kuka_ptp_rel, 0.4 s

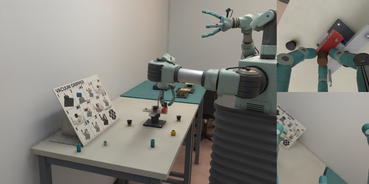R joints 89 59 -19 130 -124 90 -84, 424 -219 561, 82 57 -7, 58 -81 12, 142, tips 0 -82 147, 71 41 147, -71 41 147. L joints 93 16 -89 87 -124 112 122, 520 32 124, 0 0 -100, 5 100 0, 26, tips 0 21 147, 18 -11 146, -18 -11 147. Torso joints 359. Base. Camera -241 1242 538, 60 -76 -24, -78 -62 1

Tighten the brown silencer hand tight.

R: PTP_REL {A1 -0.41, A2 0.08, A3 0.23, A4 0.26, A5 -0.03, A6 -0.12, A7 0.09}
L: PTP_REL {A1 -3.72, A2 -0.23, A3 5.47, A4 0.05, A5 -7.18, A6 6.32, A7 33.26}
L: GRIP(26.7)
SET_torso({t1 1.6})
